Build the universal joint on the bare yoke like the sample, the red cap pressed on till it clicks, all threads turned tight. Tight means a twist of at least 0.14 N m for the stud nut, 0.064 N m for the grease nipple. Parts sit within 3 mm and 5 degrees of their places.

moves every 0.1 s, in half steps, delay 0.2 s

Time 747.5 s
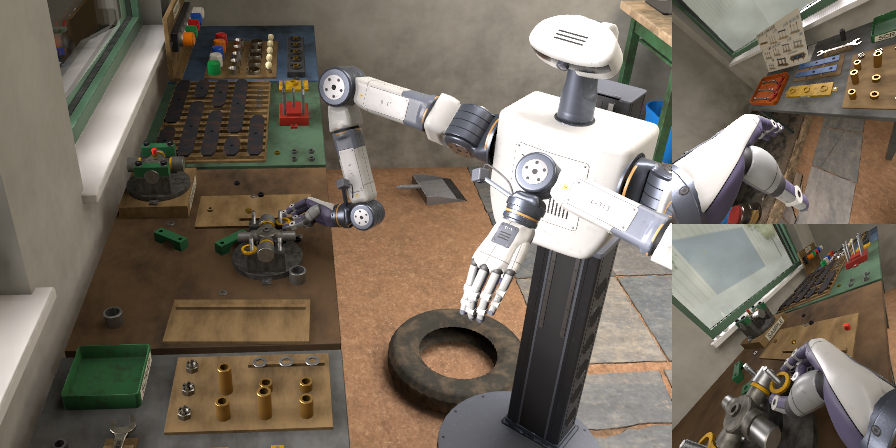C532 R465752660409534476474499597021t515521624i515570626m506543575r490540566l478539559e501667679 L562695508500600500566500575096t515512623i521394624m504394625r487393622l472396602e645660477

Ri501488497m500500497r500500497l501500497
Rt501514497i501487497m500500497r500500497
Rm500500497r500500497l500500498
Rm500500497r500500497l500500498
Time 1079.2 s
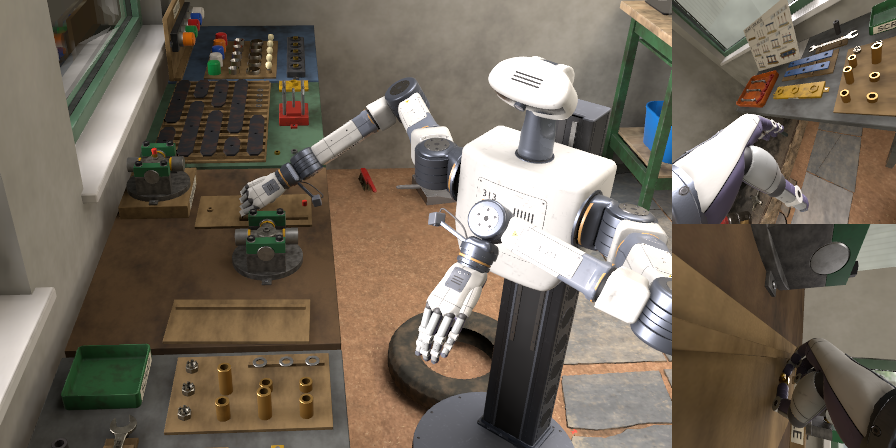C532 R435768700439571535444492418005t517532605i518559608m507544565r490541558l479540554e545692717 L544717507500600500566500575096t515512623i521394624m504394625r487393622l472396602e627681476

hold
hold
R500498500
R500492500
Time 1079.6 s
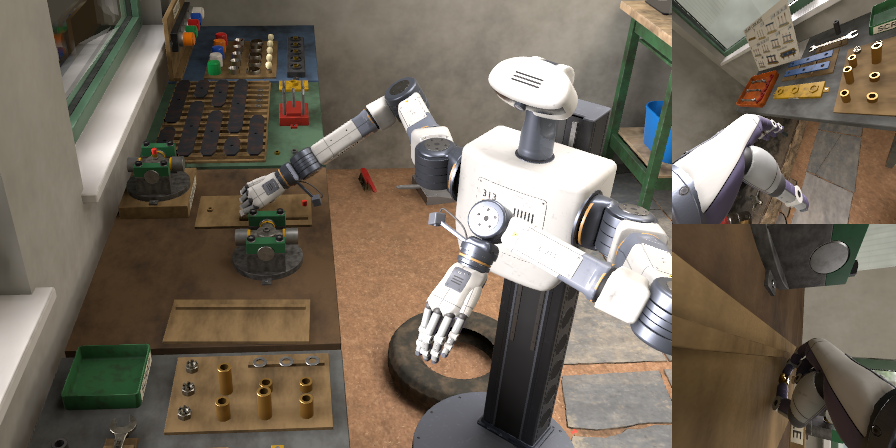C532 R435768700439571535444492418004t517533606i518559608m507544565r490542558l478541553e544692717 L544717507500600500566500575096t515512623i521394624m504394625r487393622l472396602e627681476

R500480500498500498500
R500466498496500496500
R503452488493500489500
R506444480487500481500
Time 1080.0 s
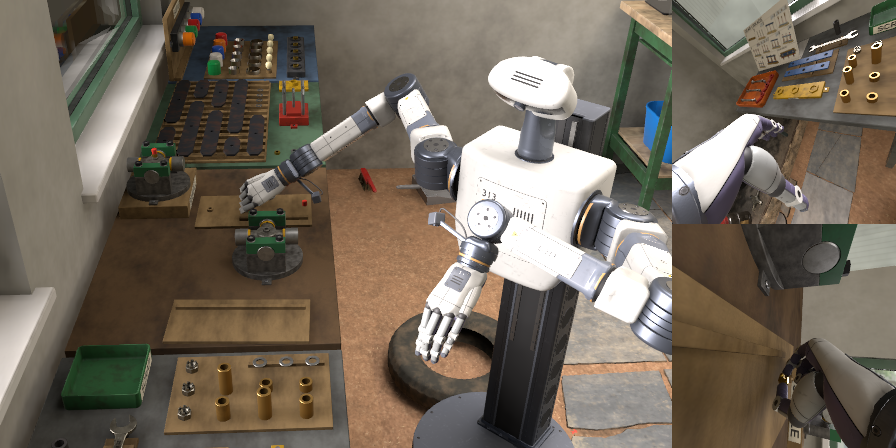C532 R435765700439572535443492418004t517533606i518559608m507544565r490542558l478541553e544689717 L544717507500600500566500575096t515512623i521394624m504394625r487393622l472396602e627681476

R506446474484500475500e442366447
R506452470482500473500e437380435
R508454469480498470500e441394427
R508448469479498466500e440402417
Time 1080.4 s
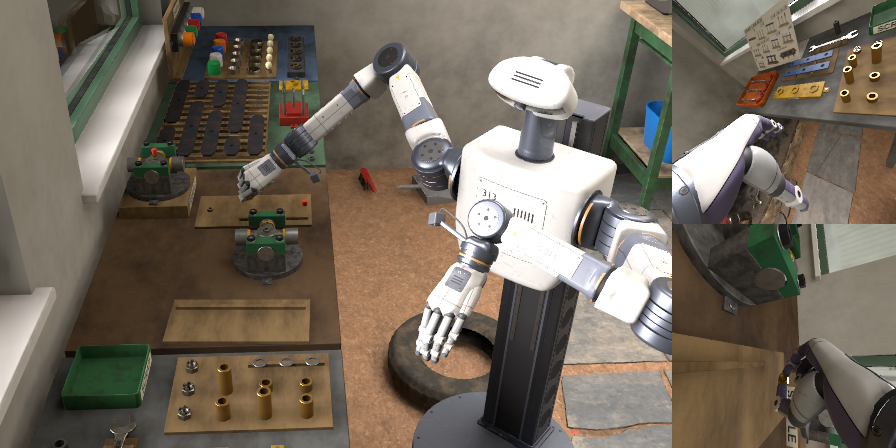C532 R436754695450582527442492419004t517533606i518559608m507544565r490542558l478541553e536666710 L544717507500600500566500575096t515512623i521394624m504394625r487393622l472396602e627681476

R511444465477500464500i501496498e441414411
R511448459475500462500e444434413
R512458455475500462500
R514474449475500460500t500503498r500501500
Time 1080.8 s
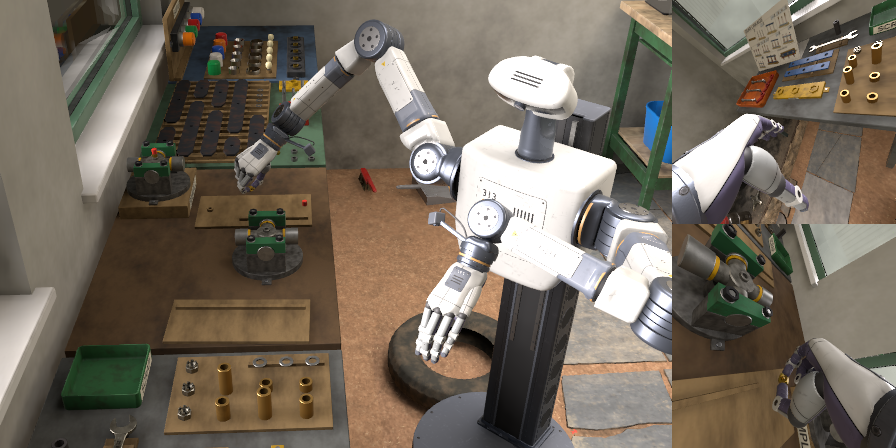C532 R439743687472595512441493419004t518533606i518559608m507544565r490542558l478541553e523644693 L544717507500600500566500575096t515512623i521394624m504394625r487393622l472396602e627681476

R518488443475498462500i501495497m500501499r500501499l500500499
R519498437475498462500t500502499i501496498
R519500437475500462500l501500500
R519502435473500462500m500500501r500500501
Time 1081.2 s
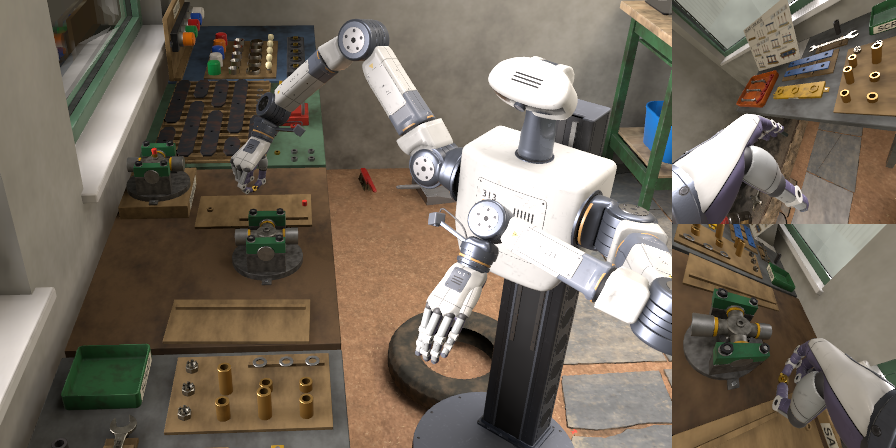C532 R443739674500600494441496420004t518533606i518559608m507545564r490542557l478541552e513638679 L544717507500600500566500575096t515512623i521394624m504394625r487393622l472396602e627681476

R519504435475500464500
R519508435475498462500
R519512437475498462500
R519516437475500464500
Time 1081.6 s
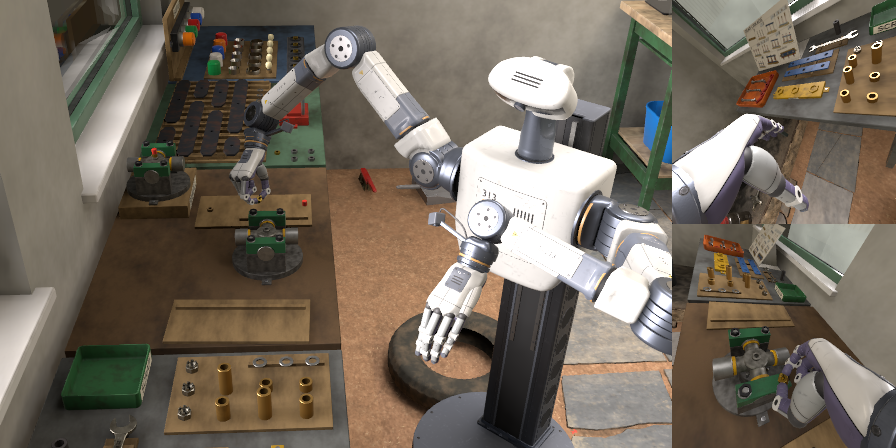C532 R449739660528593476440497420004t518533606i519559608m507545565r490542558l479541553e505641675 L544717507500600500566500575096t515512623i521394624m504394625r487393622l472396602e627681476

R517520441477500466500
R516524451480500470500
R511524465486500479500
R506520480491500489500
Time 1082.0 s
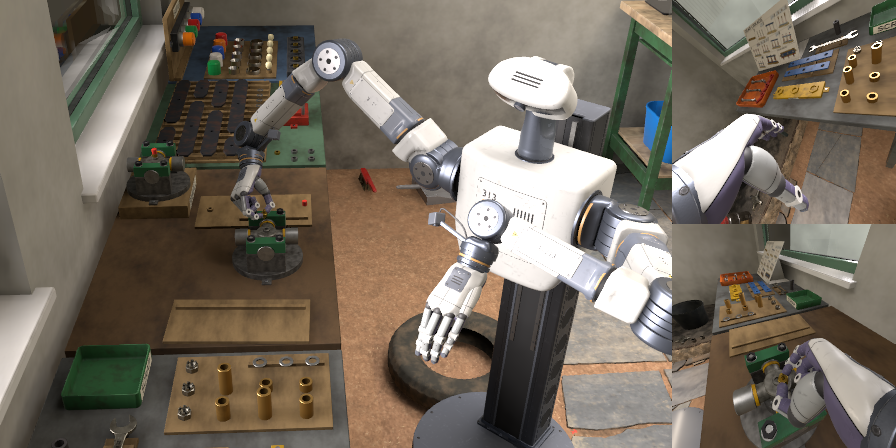C532 R453742646551577461440499420004t518533606i519559608m507545565r490542558l479541553e498649675 L544717507500600500566500575096t515512623i521394624m504394625r487393622l472396602e627681476

R502512494
R502506498
R500502500
hold
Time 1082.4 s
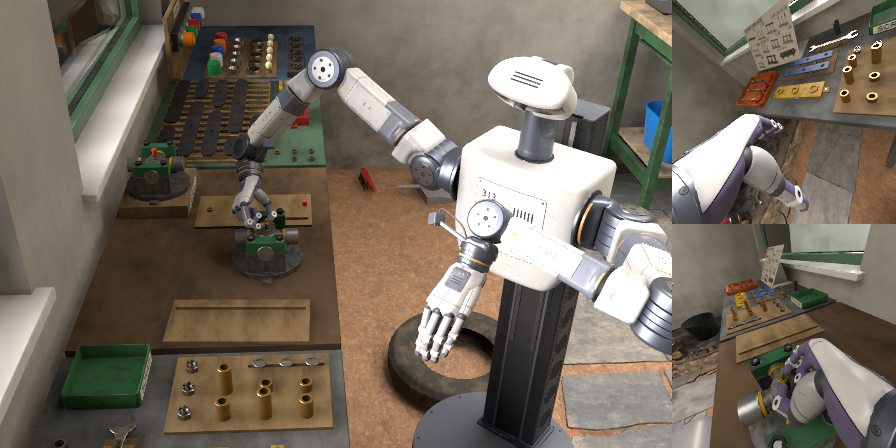C532 R455745642556571457440499420004t518533606i519559608m507545565r490542558l479541553e494655676 L544717507500600500566500575096t515512623i521394624m504394625r487393622l472396602e627681476

hold
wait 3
R500502500496500496500
R500504502495500492500
R500506502496500494500
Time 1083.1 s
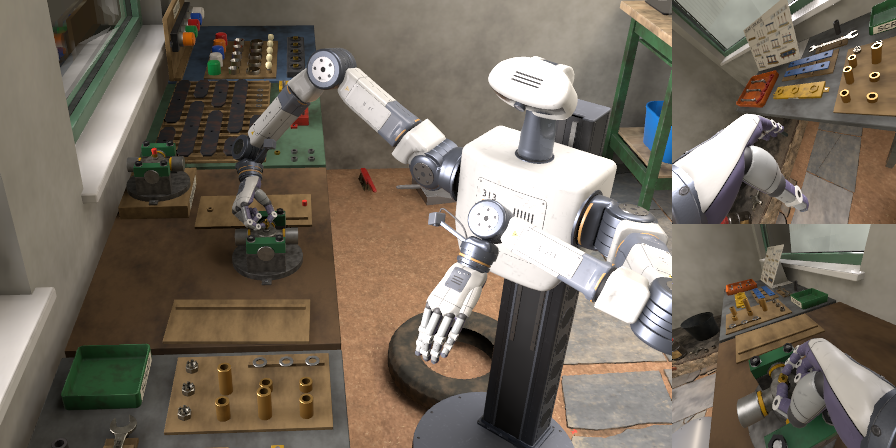C532 R455746642556571457440499420004t518533606i519559608m507545565r490542558l479541553e494655676 L544717507500600500566500575096t515512623i521394624m504394625r487393622l472396602e627681476

R500506500498500496500
hold
Ri500495497
Rt501503498m500500499r500500499
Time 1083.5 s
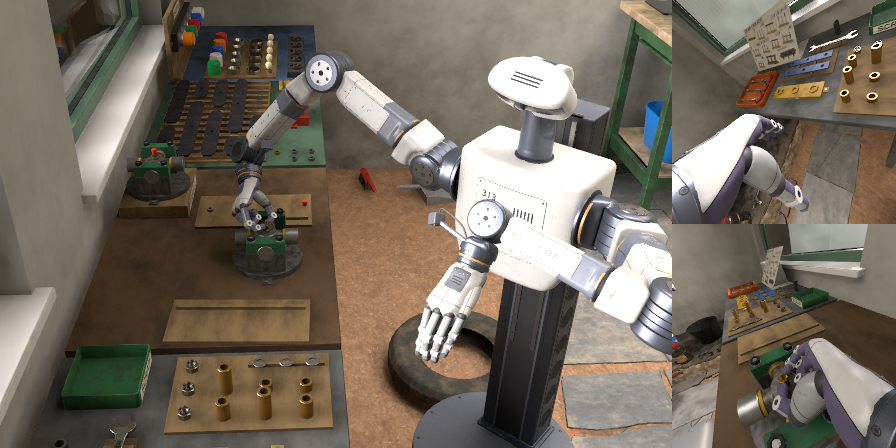C532 R455746643559567455440500420004t517533606i519559608m507545565r490542558l479541553e493658677 L544717507500600500566500575096t515512623i521394624m504394625r487393622l472396602e627681476

R500504500t501504498i501494497l500501499
Rt501505497i501493496m500500498r500501499
Rr500501499
R502502500500506500500l500500499
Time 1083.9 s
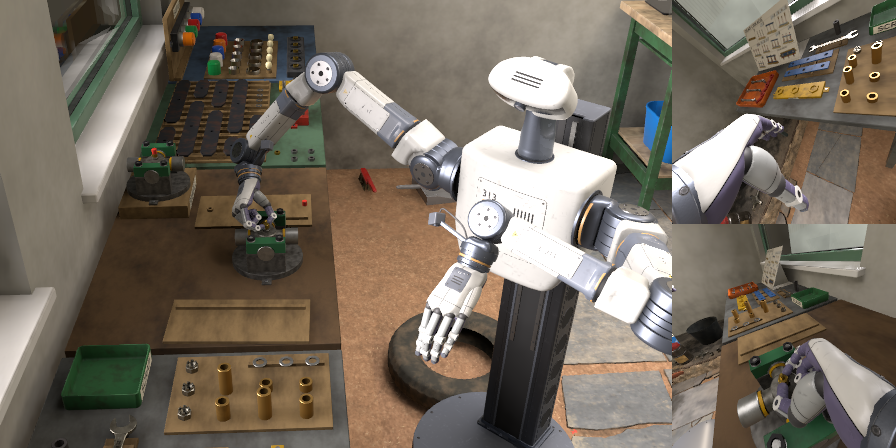C532 R455747642559567455440500420004t517533606i518559608m507545564r490542557l478541552e493658677 L544717507500600500566500575096t515512623i521394624m504394625r487393622l472396602e627681476

R502502502500514500500t501506497i502492496
R502502502500520500500
R502502502500520500500
R502498500500514500500
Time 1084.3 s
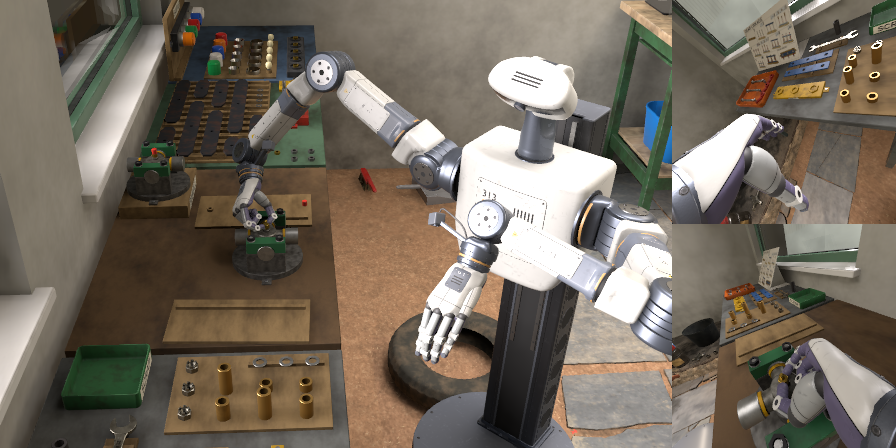C532 R455747642557567452436499423004t517533606i518559608m507545563r490543556l478542551e494657677 L544717507500600500566500575096t515512623i521394624m504394625r487393622l472396602e627681476

R500496500
R502494500
hold
hold
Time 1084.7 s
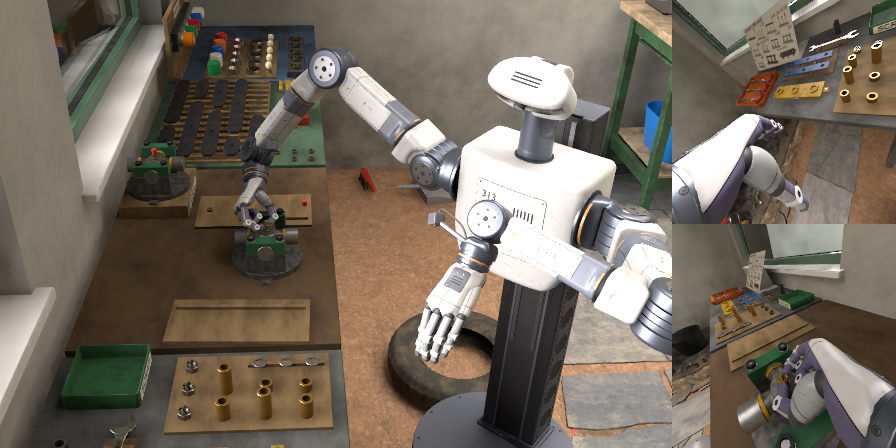C532 R454747642552567448429500429004t517533606i519559608m507545563r490543556l478543551e495655678 L544717507500600500566500575096t515512623i521394624m504394625r487393622l472396602e627681476

Rt501505497i500494496
Rt501502499i500497499
Rt500499500i500501500l501500500
Rt500497500i500503500l501500500
Rt500495500i500505500l500499500
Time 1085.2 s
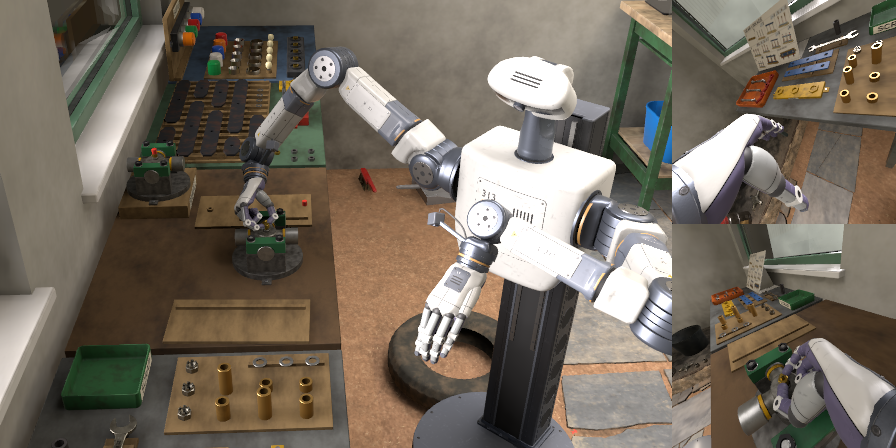C532 R454746642552567448430500429004t517533607i518559608m507545563r490543556l478543551e496655678 L544717507500600500566500575096t515512623i521394624m504394625r487393622l472396602e627681476

Rl499500500
R500500502t500499500
hold
Rl501500500
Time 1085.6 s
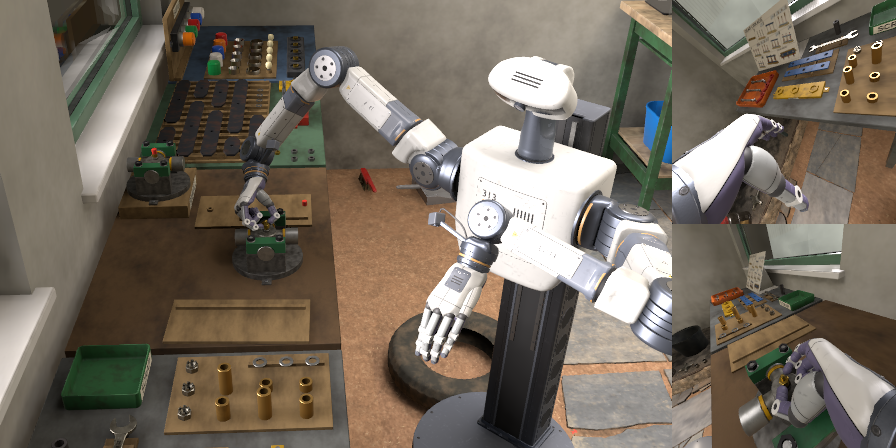C532 R455746642552567447429499429011t516528607i518563608m507545563r490543556l477543551e496654678 L544717507500600500566500575096t515512623i521394624m504394625r487393622l472396602e627681476

hold
Rl501499500
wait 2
R502492502t500501500i500499500
R502484502
R500474500504500504500
R500468498509496509500t501500500i500501500m500499504r500499502l500498502
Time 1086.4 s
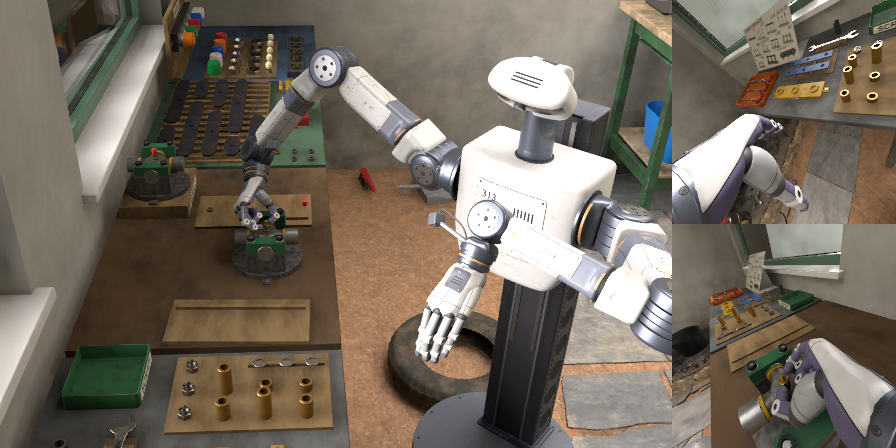C532 R455746642552567447429499429011t517529607i518564609m507545563r490543556l478542551e496654678 L544717507500600500566500575096t515512623i521394624m504394625r487393622l472396602e627681476

R498472498517492517500m500500506r500496504l500499502e516456473
R498480498524486526500t501500500m500500506r500498506l501498505
R500488498528484532500i499500499m500500506l501499505
R500492498529482536500m500499505r500499503l500500503
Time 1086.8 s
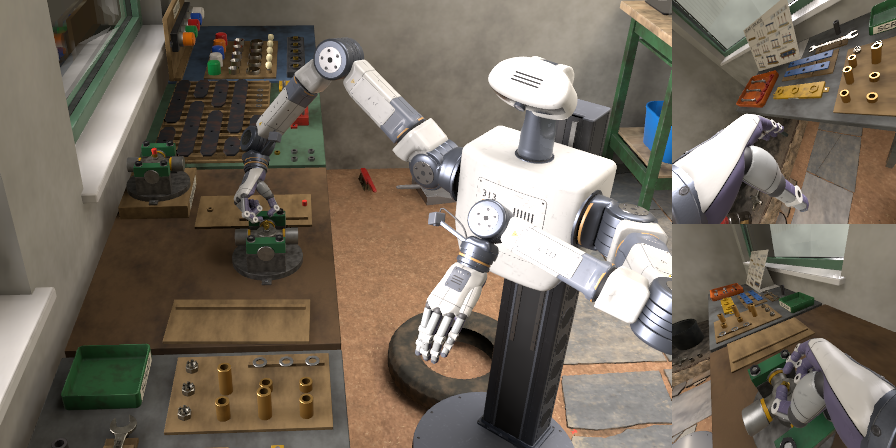C532 R454740643548574453431499428010t517529607i518564609m507544567r490541559l478541553e499647674 L544717507500600500566500575096t515512623i521394624m504394625r487393622l472396602e627681476

R500494498529482536500r500500502l500500502
R502494498529482538500r500500502l500500502
R502496496527482540500r500500502
R502498498525482540500r500500502
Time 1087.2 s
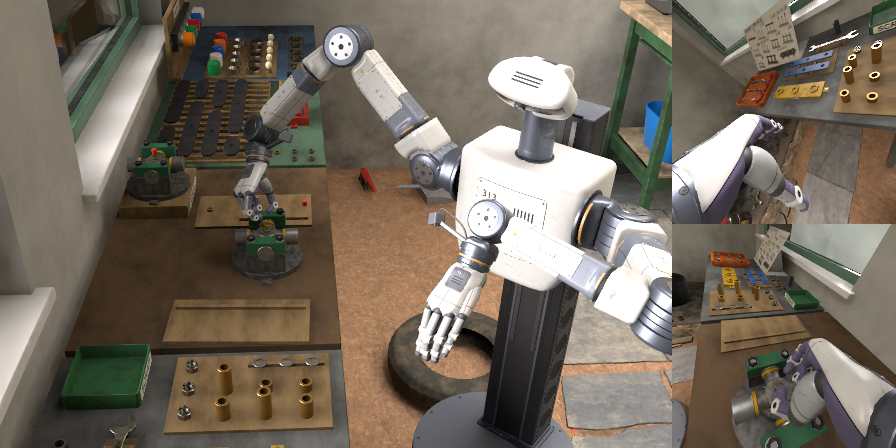C532 R454739643532592476441500419009t518529607i518564608m507543573r490540564l478540557e505637669 L544717507500600500566500575096t515512623i521394624m504394625r487393622l472396602e627681476

R502504500520484532500l501499501
R502510500514488525500m500500501
R500514498507494515500
R500512500504498506500
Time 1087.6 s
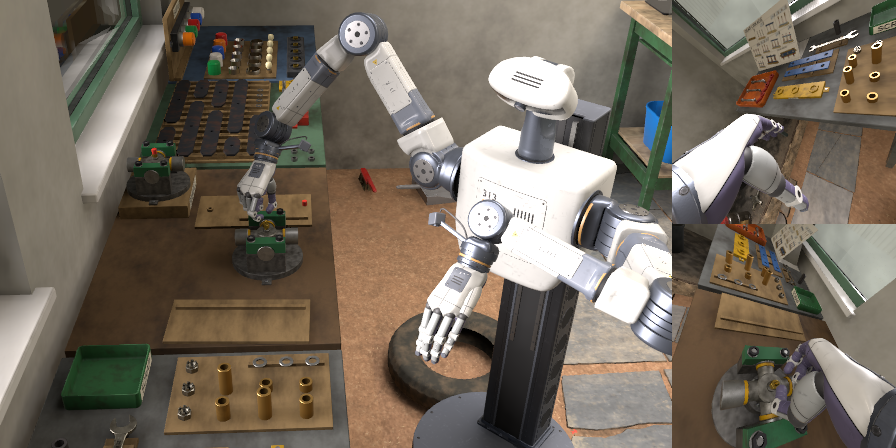C532 R453739643507600496452500412009t518529607i518564608m507543573r490540566l478540559e513632669 L544717507500600500566500575096t515512623i521394624m504394625r487393622l472396602e627681476

R500508500
hold
hold
hold
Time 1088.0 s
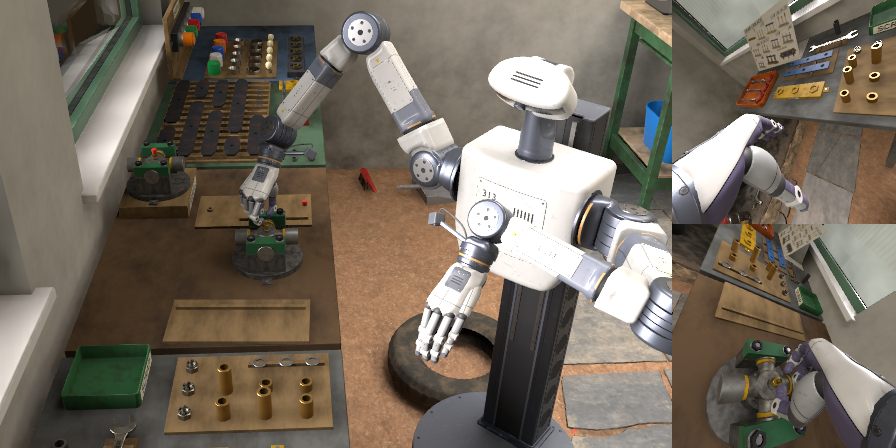C532 R453741644500600500455500411009t518529607i518564608m507543574r490540566l479539560e514632672 L544717507500600500566500575096t515512623i521394624m504394625r487393622l472396602e627681476

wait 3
R512506499t500502499i500498499
R522512498t500507497i501494497m500500498r500501498l500500498
R522516498t500503499i500498499m499500500r500500499l500500499
R518518499t501506498i501495498m500500498r500500498l500501498
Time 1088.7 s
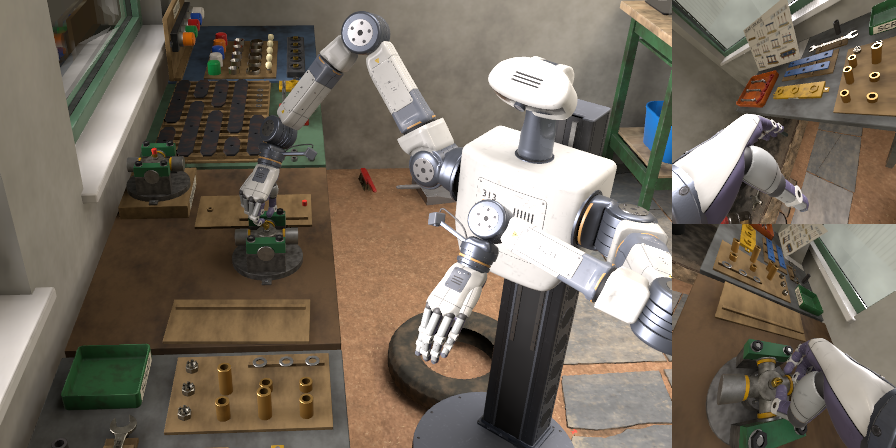C532 R454742643500600500454500411009t518530606i518564607m507543574r490540566l479539560e514632672 L544717507500600500566500575096t515512623i521394624m504394625r487393622l472396602e627681476

R510522501t500499501i500500501m500500501r500500501l500500501
R498520502t500503499i500495499m500500498r500501499l500500499
R467512515t499497502i499503502m500500502r500500501l500500501
R442508530500500500500m500501503r500500501
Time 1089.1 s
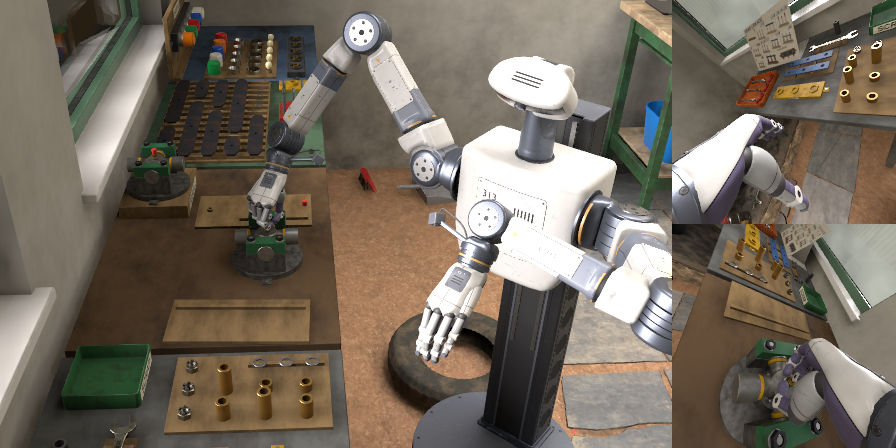C532 R458746643500600500454500411000t518536605i519559606m506543573r490540565l479539558e515634675 L544717507500600500566500575096t515512623i521394624m504394625r487393622l472396602e627681476

R442508518
R443506510i498504503m499501504
R479510492t500499500i500500501
R503498490
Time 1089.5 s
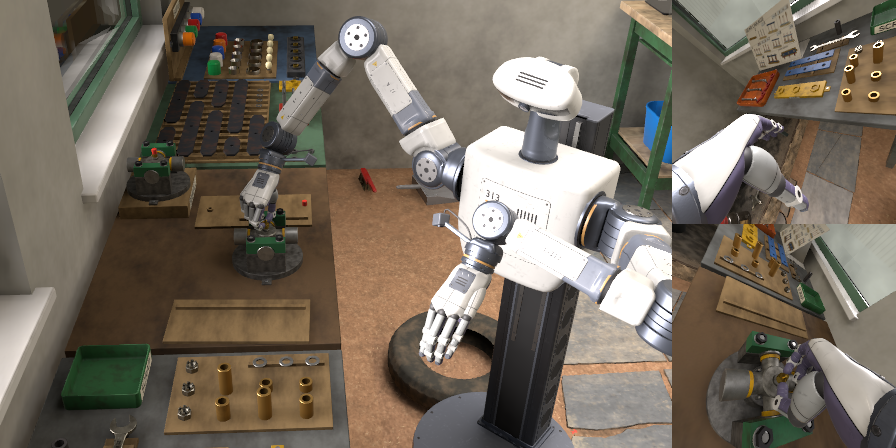C532 R451746645499600501455500411005t517533606i518562608m507544573r490540566l479539559e510637675 L546717506500600500566500576096t515512623i521394624m504394625r487393622l472396602e627681476

R538492479i500499499
R560496473i500499499
R551502488
R532500504t504502499
